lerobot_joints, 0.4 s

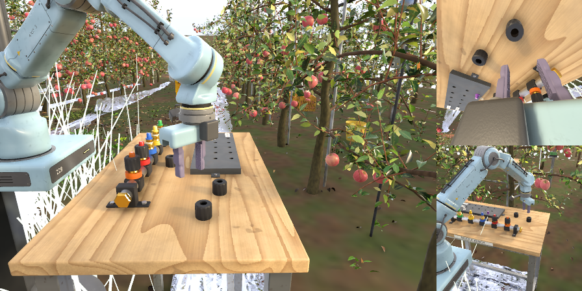R joints 25 48 -3 79 -14 63 -3, 604 -275 951, 0 0 -100, -68 -73 0, 43. Torso joints 546. Camera 638 -800 1155, 1 95 -30, 100 -1 0
{"j1.pos": 24.8, "j2.pos": 47.7, "j3.pos": -3.5, "j4.pos": 78.6, "j5.pos": -13.9, "j6.pos": 63.2, "j7.pos": -3.4, "grip.pos": 59, "t1.pos": 546.5}

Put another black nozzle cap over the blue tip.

{"j1.pos": 28.4, "j2.pos": 53.4, "j3.pos": 2.0, "j4.pos": 73.3, "j5.pos": -18.6, "j6.pos": 62.0, "j7.pos": -22.2, "grip.pos": 59, "t1.pos": 546.5}
